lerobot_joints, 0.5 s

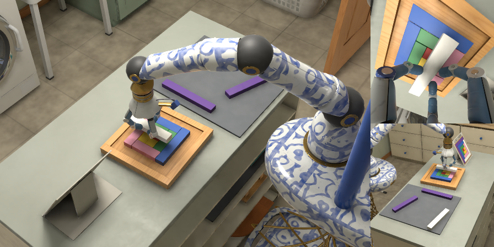R joints -47 46 -25 78 18 61 -74, 531 280 83, 0 -4 -100, -6 100 -4, 32, tips 0 -28 134, 18 12 132, -18 12 133. Torso joints 532. Base. Camera -225 1037 1315, 41 -51 -75, -79 -62 -1
{"j1.pos": -47.2, "j2.pos": 45.8, "j3.pos": -25.4, "j4.pos": 78.3, "j5.pos": 18.2, "j6.pos": 61.1, "j7.pos": -74.1, "grip.pos": 22, "thumb_x.pos": 0.0, "thumb_y.pos": -28.0, "thumb_z.pos": 133.9, "index_x.pos": 18.1, "index_y.pos": 12.2, "index_z.pos": 132.3, "middle_x.pos": -18.2, "middle_y.pos": 12.0, "middle_z.pos": 132.7, "t1.pos": 532.0, "forward.pos": 0.0, "left.pos": 0.0, "turn_left.pos": 0.0}

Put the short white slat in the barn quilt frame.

{"j1.pos": -52.5, "j2.pos": 51.1, "j3.pos": -23.6, "j4.pos": 70.6, "j5.pos": 18.6, "j6.pos": 63.4, "j7.pos": -66.4, "grip.pos": 12, "thumb_x.pos": 0.0, "thumb_y.pos": -23.7, "thumb_z.pos": 131.8, "index_x.pos": 16.8, "index_y.pos": 10.1, "index_z.pos": 131.4, "middle_x.pos": -16.6, "middle_y.pos": 9.2, "middle_z.pos": 131.3, "t1.pos": 532.7, "forward.pos": 0.0, "left.pos": 0.0, "turn_left.pos": 0.0}
